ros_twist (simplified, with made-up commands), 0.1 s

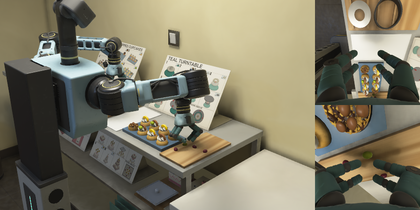R 456 -193 29, -10 -28 -96, 94 -35 0, 21, tips 19 -19 109, 19 18 109, -19 19 109, -19 -19 109. L 412 254 165, 0 0 -100, 100 0 0, 43, tips 19 30 131, 19 -30 131, -19 -30 131, -19 29 131. Base. Camera -552 -1180 774, 60 70 -37, 76 -65 -1

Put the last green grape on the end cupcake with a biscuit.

right_twist: {linear: {x: 0.005, y: -0.003, z: -0.045}, angular: {x: 0.00, y: 0.00, z: 0.22}}
right_gripper: {position: 0.021}
right_thumb: {thumb_x: 0.000, thumb_y: 0.000, thumb_z: 0.000}
right_index: {index_x: 0.000, index_y: 0.000, index_z: 0.000}
right_middle: {middle_x: 0.000, middle_y: 0.000, middle_z: 0.000}
right_ring: {ring_x: 0.000, ring_y: 0.000, ring_z: 0.000}
left_twist: {linear: {x: 0.000, y: 0.000, z: 0.000}, angular: {x: 0.00, y: 0.00, z: 0.00}}
left_gripper: {position: 0.043}
left_thumb: {thumb_x: 0.000, thumb_y: 0.000, thumb_z: 0.000}
left_index: {index_x: 0.000, index_y: 0.000, index_z: 0.000}
left_middle: {middle_x: 0.000, middle_y: 0.000, middle_z: 0.000}
left_ring: {ring_x: 0.000, ring_y: 0.000, ring_z: 0.000}
cmd_vel: {linear: {x: 0.000, y: 0.000}, angular: {z: 0.00}}
